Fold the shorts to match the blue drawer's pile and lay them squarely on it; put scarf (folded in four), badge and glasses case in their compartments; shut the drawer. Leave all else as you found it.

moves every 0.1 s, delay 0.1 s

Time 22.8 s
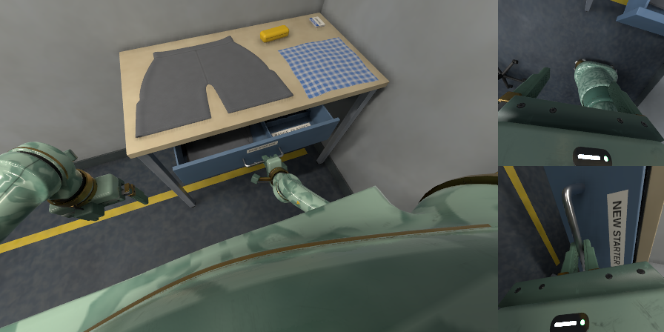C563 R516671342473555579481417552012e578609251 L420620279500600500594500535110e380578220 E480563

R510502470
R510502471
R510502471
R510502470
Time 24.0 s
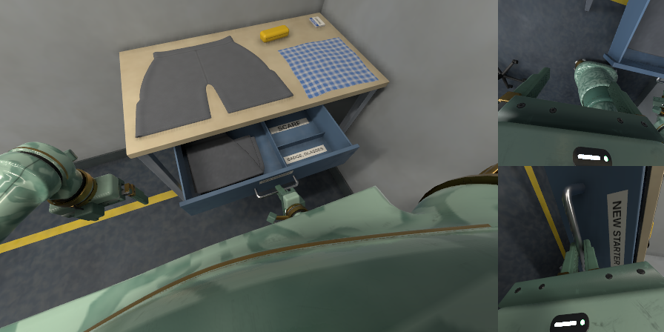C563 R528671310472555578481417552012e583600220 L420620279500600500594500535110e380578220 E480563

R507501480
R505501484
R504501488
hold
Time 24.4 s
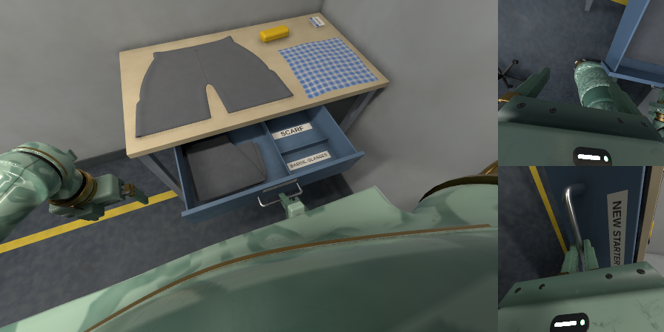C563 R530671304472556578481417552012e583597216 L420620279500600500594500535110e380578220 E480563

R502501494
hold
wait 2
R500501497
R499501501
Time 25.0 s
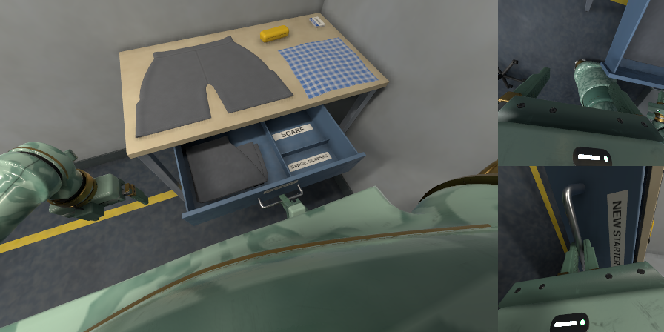C563 R530671304472556578481417552012e583597215 L420620279500600500594500535110e380578220 E480563

R497501506
R495501514
R492501522
R490501528
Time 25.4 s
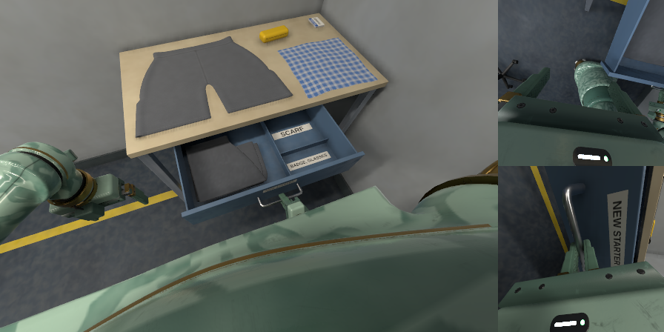C563 R529671307472557578480418553012e584599221 L420620279500600500594500535110e379578221 E480563

R489501531
R488502534
R487502537
R487501538
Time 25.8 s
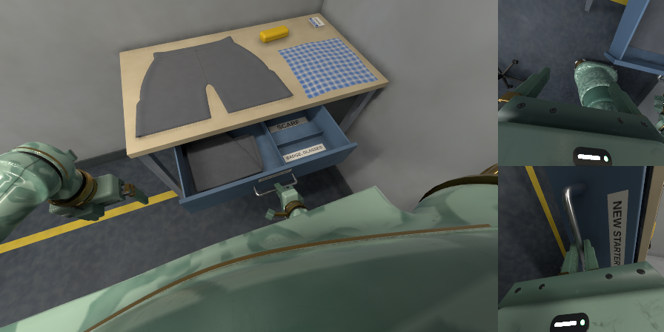C563 R524671319472556578480417553012e583605233 L420620279500600500594500535110e379578221 E480563

R487501537
R488501537
R488501537
R488501537
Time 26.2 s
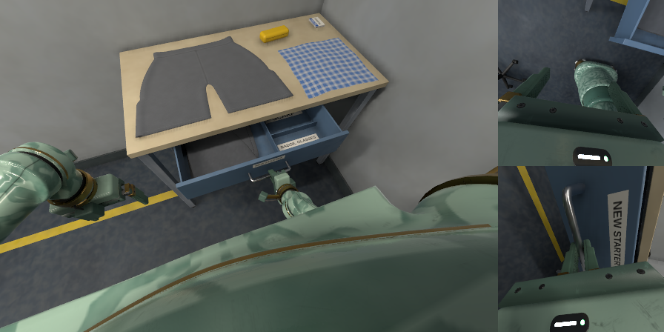C563 R519671333472557577480418553012e581608247 L420620279500600500594500535110e379578221 E480563

R488501536501501500500
R488501536
R489501536
R489501536
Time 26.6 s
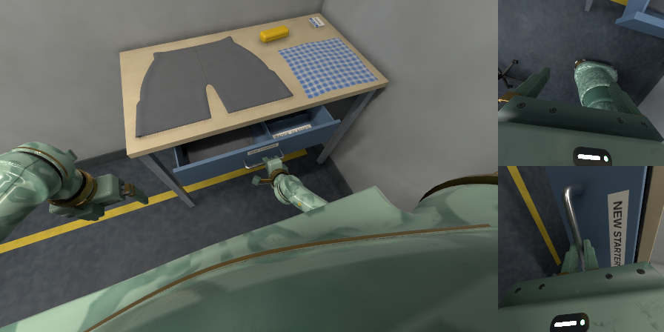C563 R514671347472556578480417553012e575610259 L420620279500600500594500535110e379578221 E480563

R489501535
R491501531
R493501526
R494501522
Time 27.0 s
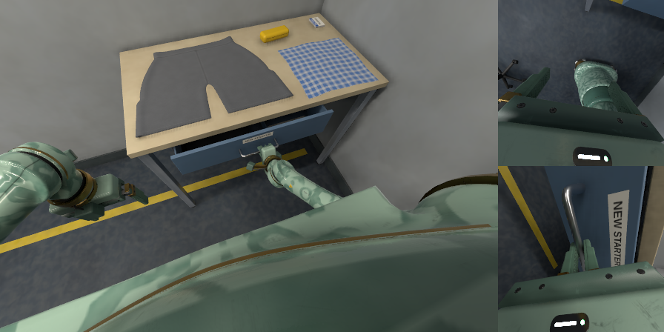C563 R509671360472556578480417553012e569610269 L420620279500600500594500535110e380578220 E480563

R496501518
R497501515
R498501512
R499501510
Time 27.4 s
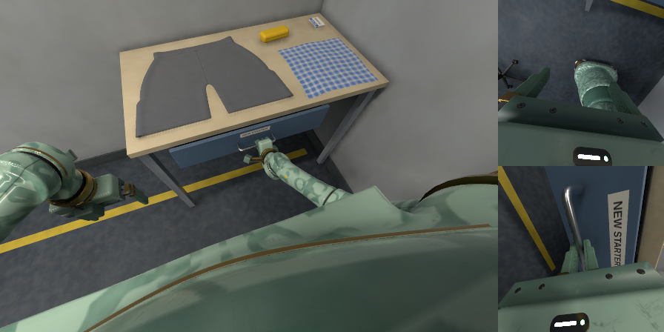C563 R507671366472556578480417552012e566610274 L420620279500600500594500535110e380578220 E480563

R500501507
hold
hold
R501501504
R500501506
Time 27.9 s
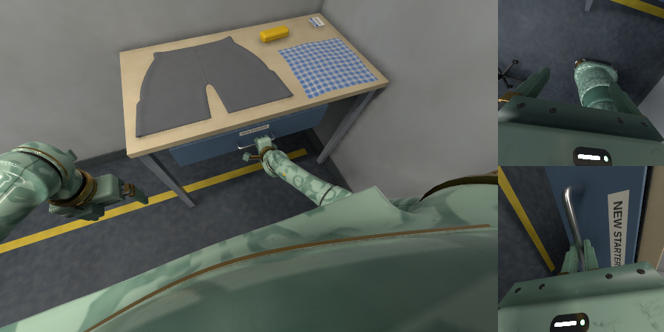C563 R507671367472556578480417552012e565609274 L420620279500600500594500535110e380578220 E480563

R500501508
R499501509
R500501508
R500501506
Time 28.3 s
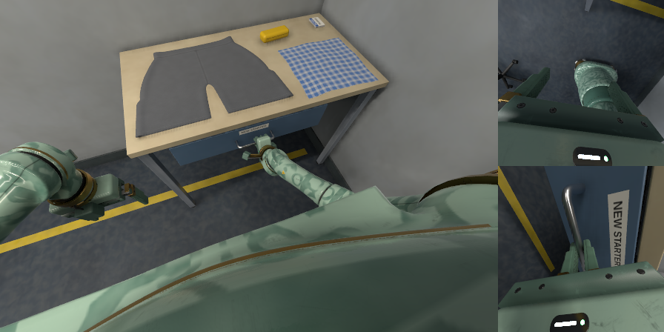C563 R506671368472556578480417552012e564609276 L420620279500600500594500535110e380578220 E480563

R501501505
hold
hold
R500500500500500500500
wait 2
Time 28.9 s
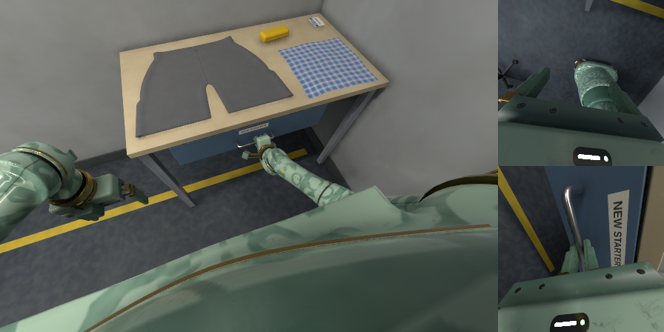C563 R506671368472556578480417552012e564609275 L420620279500600500594500535110e380578220 E480563

hold
R500500500500500500522
hold
hold
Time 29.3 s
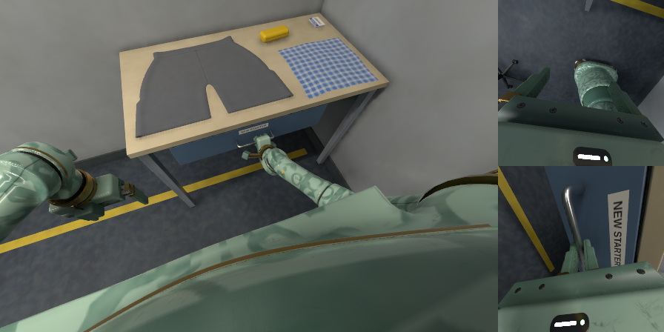C563 R506671368472556578480417552029e564609275 L420620279500600500594500535110e380578220 E480563

R500500500
R501498498 L501500500
R504493492 L504500502500501500500
R508487485500501500500 L508500504500503500496
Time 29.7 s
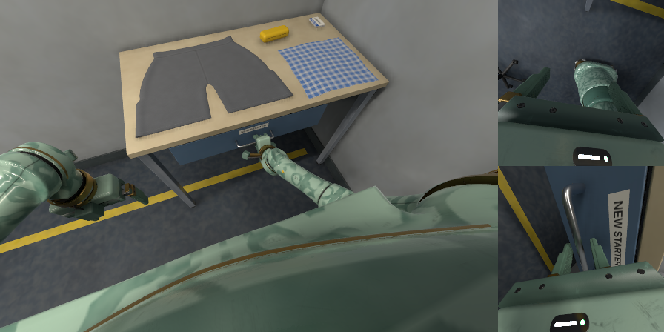C563 R506671368472556578480417552034e566609274 L420620279500600500594500534110e380579221 E480563

R510482481499502501500 L512500505500504500500
R509480481498505503500 L513500506500504500497
R509481486498509505500 L513500507500504500500
R509482491497512507503 L513501507500504500500
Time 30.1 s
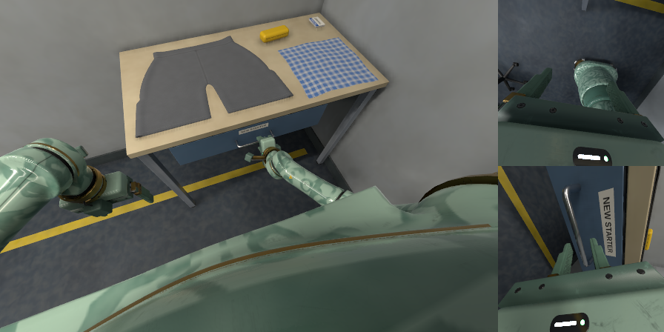C563 R510663360475557578486418555034e573610267 L425620281500600500596500529103e382580226 E480563

R508482494496514508500 L514500507500505500500
R508483495495515508500 L514500507500505500495
R508484496496514508500 L514500507500505500500e509507512
R508484496496514507500e495502493 L514501507500504500500
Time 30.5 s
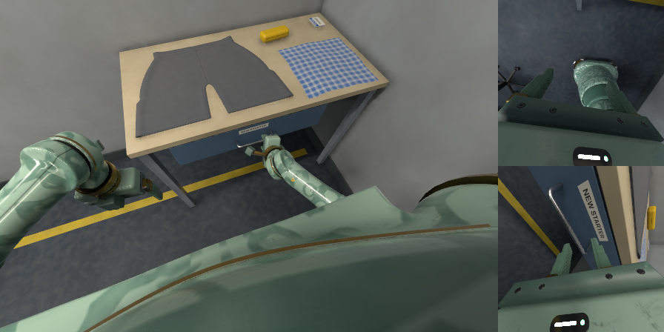C563 R514656357484560578507421561037e572611262 L431620285500600500597500522098e385582232 E480563

R508484496496514507500 L514500507500504500500
R508484496496514508500 L513500507500505500495
R507484496496514508503 L513500507500505500500
R507483496496514508500 L514500506500504500497
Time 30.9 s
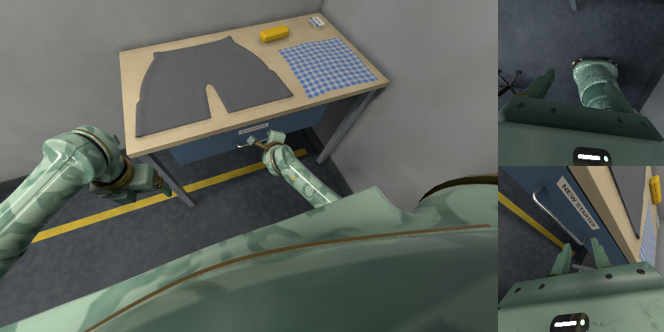C563 R517649356493563577528427562037e568611258 L436620288500600500599500515093e389584238 E480563

R508484498495514508500 L514500507500504500500
R508485501495514507503 L514501507500505500500
R508485504496514507500 L513501507501505500500
R508485507496514507503 L513500506501504499495e511506508
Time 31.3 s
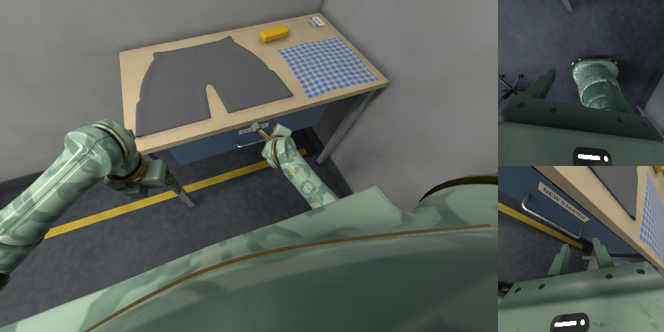C563 R521642355501569573549436559043e563612258 L442621291500600500600500509090e392585243 E480563

R508485510496514508500 L513500507500504499500e512505509
R508486512496515508503 L514500507500504500500e510502512
R509487512495514507500 L514500507500505500500e507496514
R509486512495514508500e488497519 L514500507500505500495e505494514
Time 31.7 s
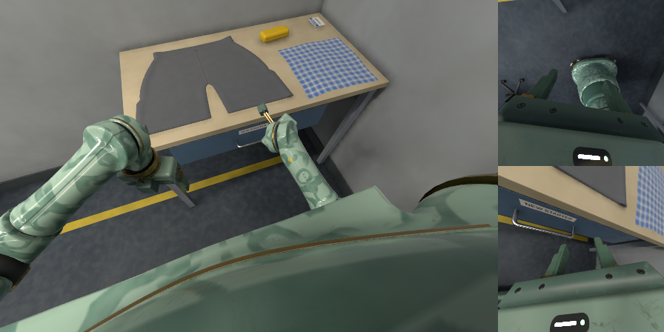C563 R524636360508573567568447551049e556612263 L448621294500600500600500502085e396585248 E480563

R509485512496514508500e489496519 L514500507500504500500
R509486511496514507505e488496519 L514500507500504500497
R508486511496514507500e487496520 L514500507500505500500
R508485512495514508503e488494522 L513500506500505500500
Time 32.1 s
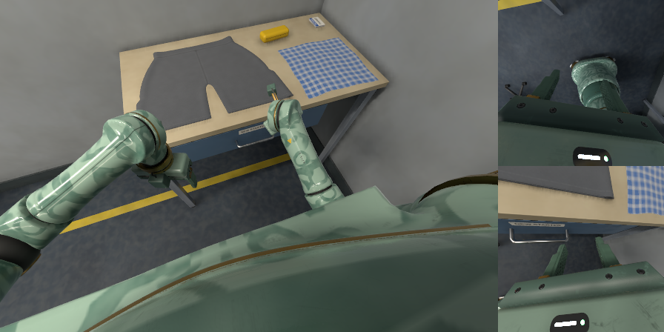C563 R528631365512579560582458538054e551610272 L454621297500600500600500496077e400585253 E480563

R508485512495514508500e489493523 L513500506500504500500
R508486512496514508503e490492522 L514500507501504500495
R507488513496514508500e490491523 L514501507501505500500
R506490515496514507500e490489524 L513501507500505499497
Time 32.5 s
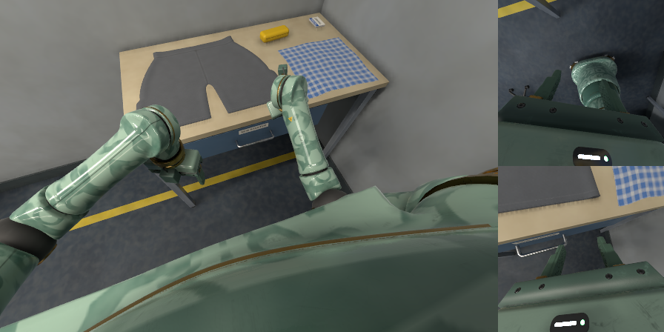C563 R531625370514584552593471522060e547607281 L460622300500600500599500489072e406586257 E480563

R504492518495514507500e490487526 L513501507500504499500
R503495522495514508500e490485528 L513500506500504500500
R502498525496514508500e489483528 L514500506500505500500
R501500526496514508500e490481528 L514500507500505500495
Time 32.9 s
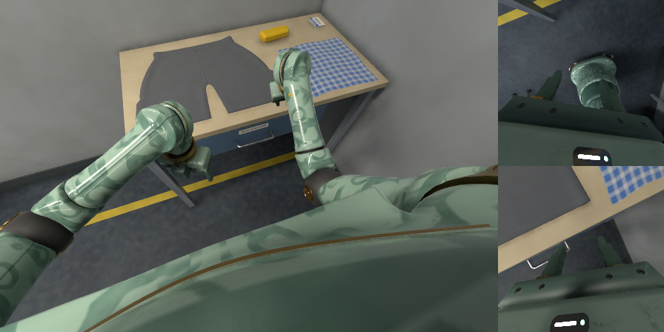C563 R533622379514589542598483504060e542600293 L465622303500600500598500482069e411586261 E480563

R500500527496514508500e491479529 L514500507500504500500
R500500527496514507500e492477529 L513500507500504500500
R500499528496514507500e493473529 L513500507501505500500
R500499526497512507500 L512500506501504500496
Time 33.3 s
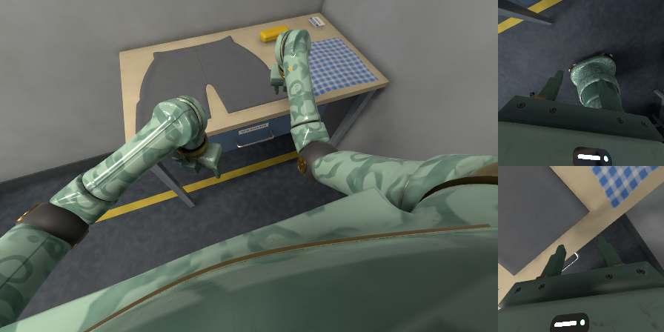C563 R532622391512594533598493484060e538590306 L471622306500600499597500475064e417586264 E480563

R500499520498510506500 L511500504500503500500
R500500513498507504500 L508500503500502500500
R500499507499504502500
hold
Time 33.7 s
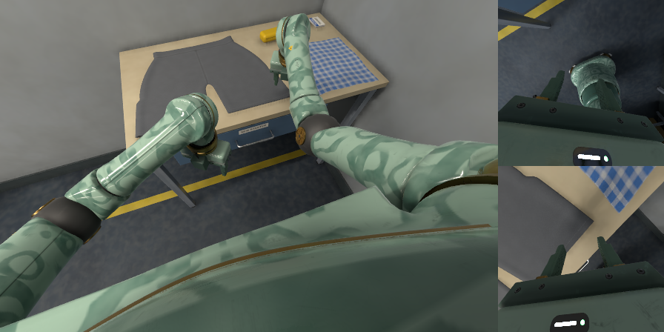C563 R532623398509596528596499471060e537582313 L475623308500600500596500471060e420586265 E480563

hold
hold
L500499500
R500499500
Re501507501 L500498500e497502504
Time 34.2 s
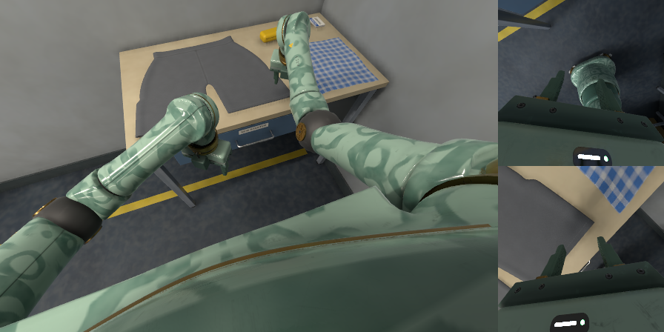C563 R532622399509596528595500470060e537582313 L475622308500600500596500471060e420586265 E480563

Re501513502 Le495503508
R501499500e501516503 Le493503511
Re501516504 Le492502512
Re501517505 L501499499e492502514
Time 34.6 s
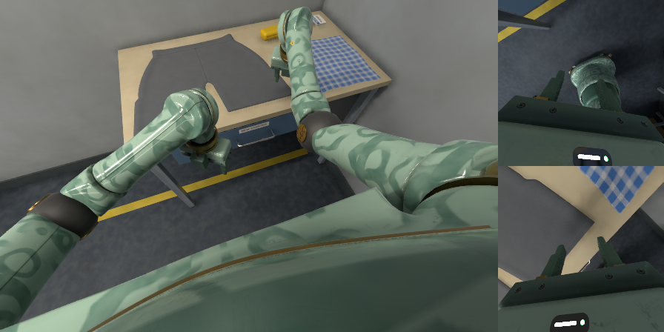C563 R533618397509596528595500470060e538584312 L475618307500600500596500471060e418583268 E480563

Re501519506 Le491502516
Re502521507 L500498499500501500500e491502517
Re503521508 Le491502517
Re503520509 L501499500e492501517
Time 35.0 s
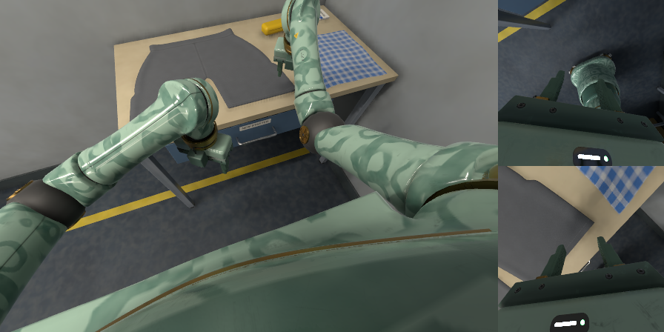C563 R534609394509596528595500470060e540584312 L476609304500600500596500471060e415576272 E480563

Re504520510 Le493501517
R500499499e505519510 Le493501516
R500500499e505517510 Le494500515
Re505514509 L500499499e495500513
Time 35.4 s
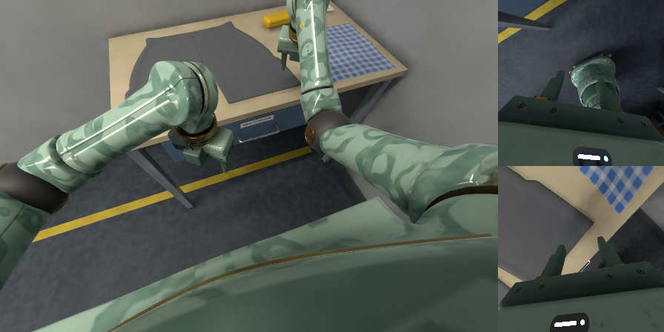C563 R535600390509596528596500470060e543583313 L478600300500600500596500471060e414567275 E480563

Re506513509 Le496501511
R500500500e506510507 L501500499e497501508
R500501500e505507506 Le498501506
Re503505503
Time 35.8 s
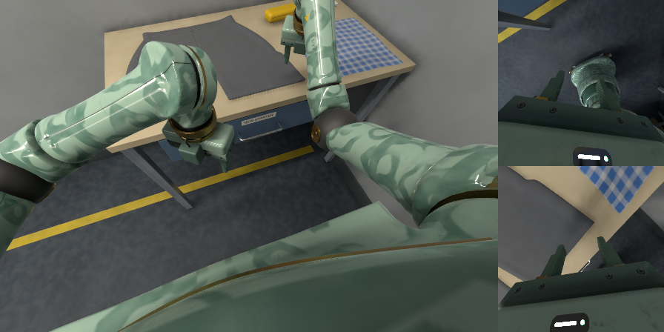C563 R536594388509596528595500470060e546581313 L479594297500600500596501471060e414561276 E480563

hold
hold
hold
hold
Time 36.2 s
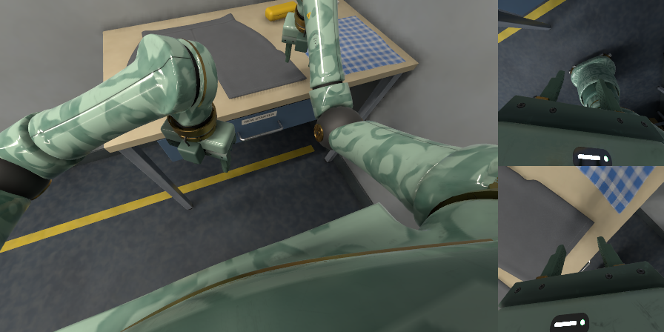C563 R537593387509596528595500470060e547581313 L479593297500600500596501471060e414560276 E480563

B501500501
B503500501
B505500502
B506500503
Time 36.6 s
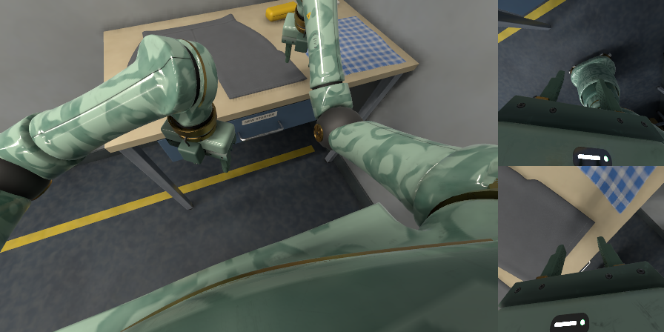C563 R537593387509596528595500470060e547581314 L479593297500600500596500471060e413561277 E480563

B507501503
B509501504
B510501504
B511500505
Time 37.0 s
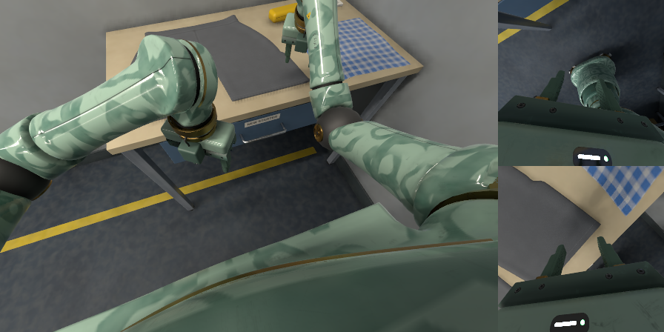C563 R537593387509596528595500470060e547581314 L479593297500600500596500471060e413561277 E480563

B513501506
B514501507
B515501507
B516501507
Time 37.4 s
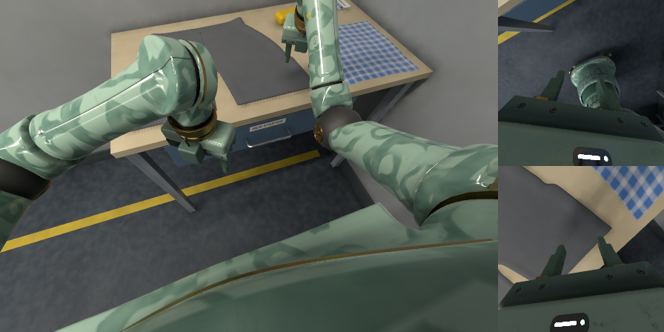C563 R537593387509596528595500470060e546581314 L479593297500600500596500471060e413561277 E480563

B518501507
B518501508
B519501509
B520501509
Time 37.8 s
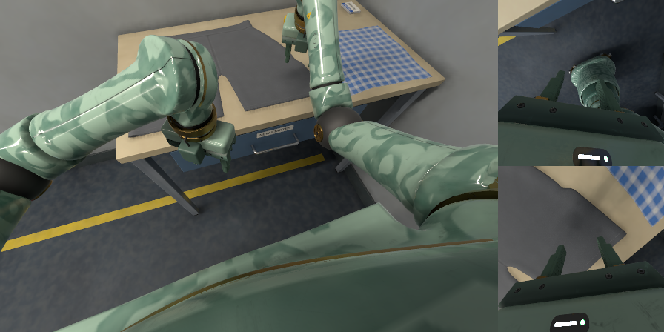C563 R537594387509596528595500470060e546581314 L479593297500600500596500471060e413561277 E480563

B521502509
B522502510
B523501510
B524501511
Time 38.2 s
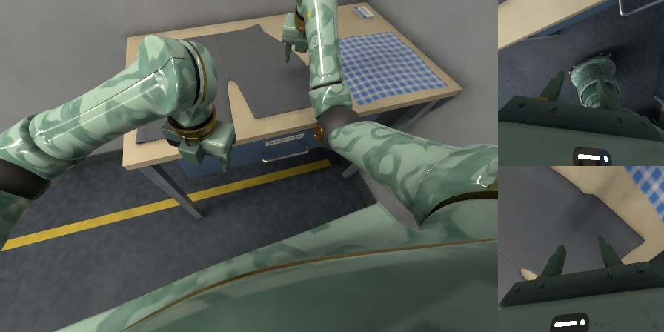C563 R537593387509596528595500470060e546581315 L479593297500600500596500471060e413561277 E480563

L500500500 B524502511
B524502511
B524502511
B524501511
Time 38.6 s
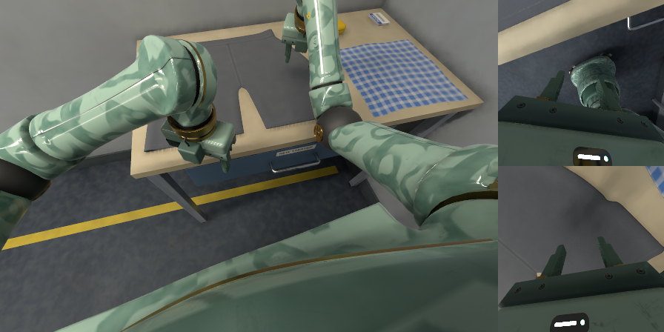C563 R537593387509596528595500470060e546581315 L479593297500600500596500471060e413561277 E480563

B525501511
B525502511
B524502510
B525502511
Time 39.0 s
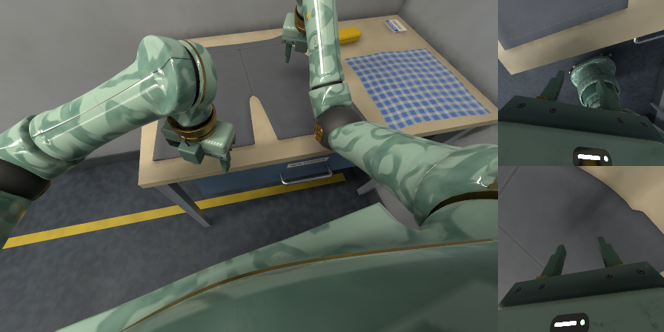C563 R537594387509596528595500470060e546581315 L479593297500600500596500471060e413561277 E480563

B524501511
B524501511
B523502510
B523502510
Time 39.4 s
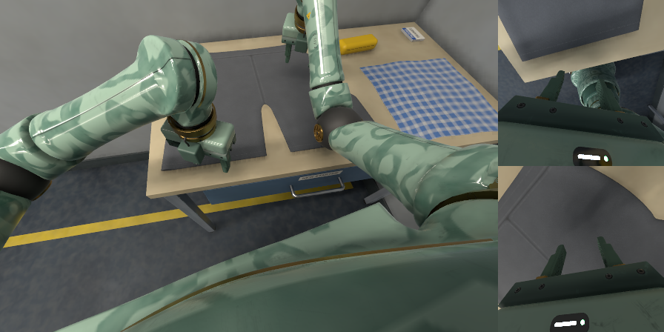C563 R537594387509596528595500470060e546581315 L479593297500600500596500471060e413561277 E480563

B522501510
B522501510
B521502509
B520502509
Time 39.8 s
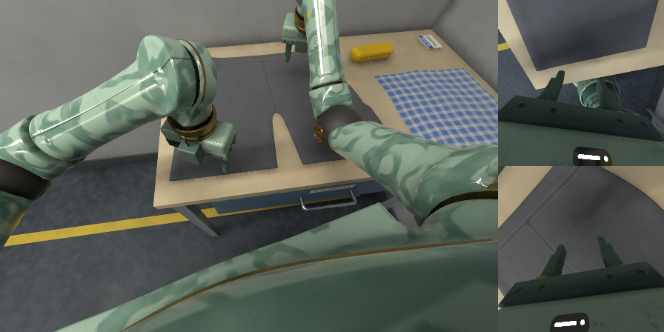C563 R536594387509596528595500470060e546581314 L479593297500600500596500471060e413561277 E480563

B519501508
B518501508
B517501508
B516501507
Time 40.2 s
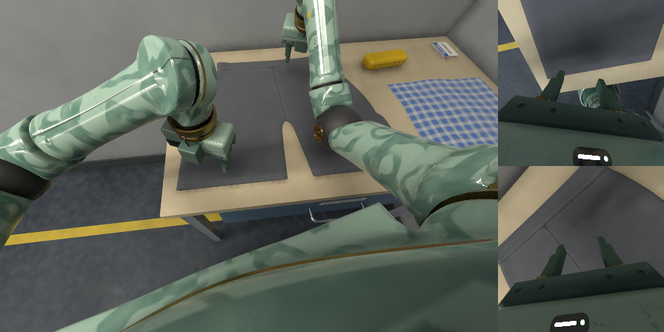C563 R536594387509596528595500470060e546581314 L479593297500600500596500471060e413561277 E480563

B515501507
B513501506
B512501505
B511501505
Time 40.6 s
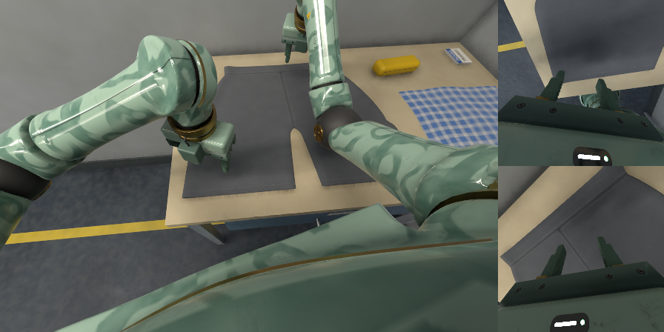C563 R537594387509596528595500470060e547581314 L479593297500600500596500471060e413561277 E480563

B510500505
B508500504
B506500503
B505501502
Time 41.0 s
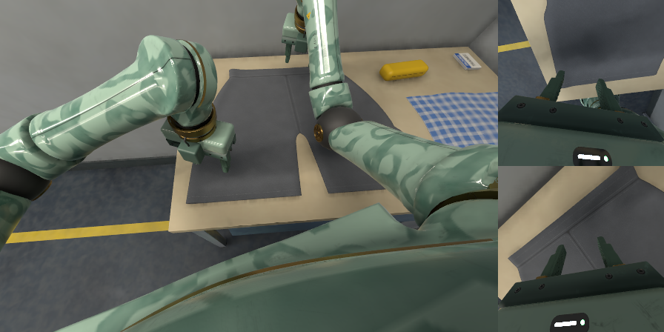C563 R537594387509596528595500470060e547581313 L479593297500600500596500471060e413561276 E480563

B504500501
hold
hold
hold
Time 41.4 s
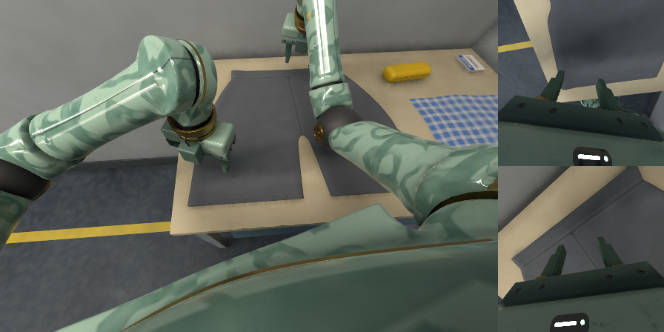C563 R537594387509596528595500470060e547581313 L479593297500600500596500471060e414561276 E480563

hold
hold
hold
hold
E499497
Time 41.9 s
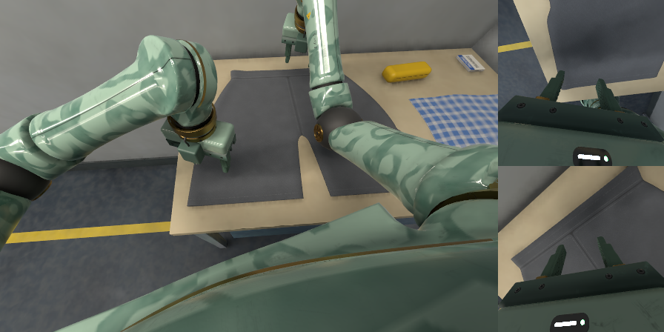C563 R537593387509596528595500470060e547581313 L479593297500600500596500471060e414561276 E480563

E495479
E489449
E483420
E480406
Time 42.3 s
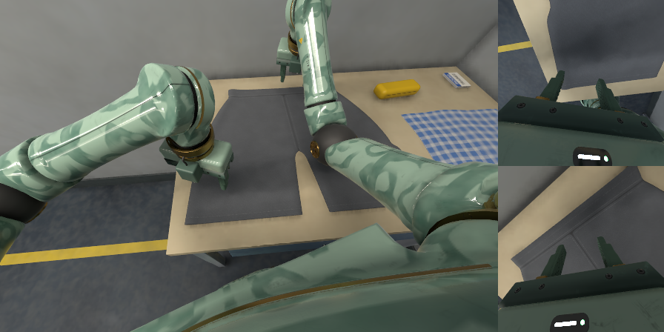C553 R531596386508596528596500474060e544584312 L477596294500600500597500474060e412564271 E478553

E481414
E487441
hold
hold
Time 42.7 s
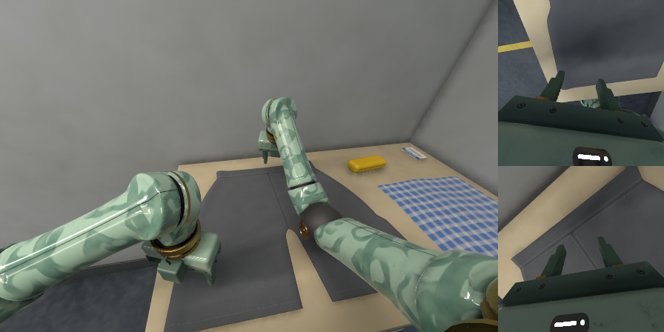C536 R521603384506596529598500480060e539590312 L473602289500600500598500481060e410570261 E474536

hold
hold
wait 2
R490501499499498500500 L498501497500498500500
R479502498498495500497 L496503494500495500497
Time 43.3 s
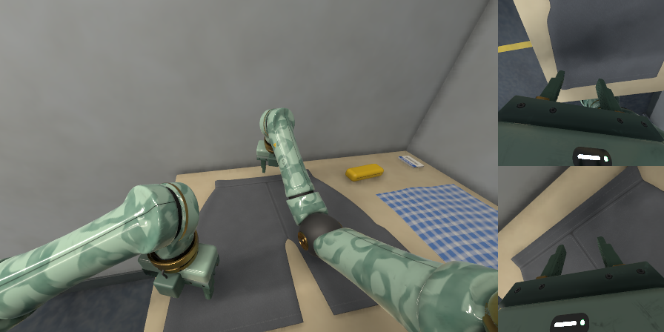C535 R520603384506596529598500480060e537590312 L473603288500600500598500481060e409570261 E474535

R468503498497493499500 L494505491500492499500
R461503498496491499500 L493506490500491499500
R458504497496490500500e476485500 L492506489500490499500
R458504497496490500496e477484500 L492507489500490499496
